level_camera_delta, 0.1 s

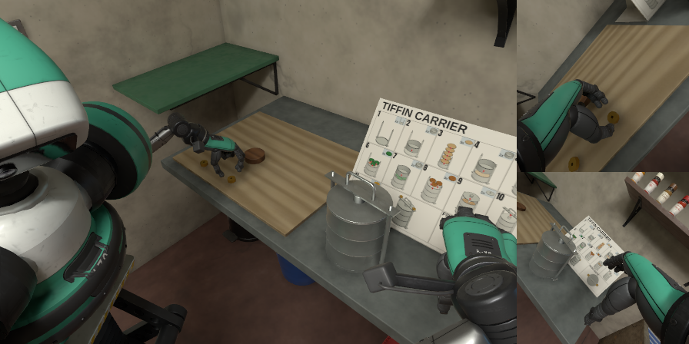R 221 428 320, 14 92 36, 34 -39 86, 96, tips 15 -12 123, 21 106 124, 4 106 125, -13 107 122, -28 104 102. L -156 647 879, 4 100 1, -91 4 -42, 40, tips 15 -19 124, 24 -74 125, 7 -74 125, -10 -40 66, -22 -39 60. Base. Camera 706, -6 60 80, 99 10 0

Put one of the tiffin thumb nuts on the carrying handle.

R500500500t500500500i500500500r500500500 L498517500500501500501t500500500i500500500m500500500r500500499l500500500 B500500500
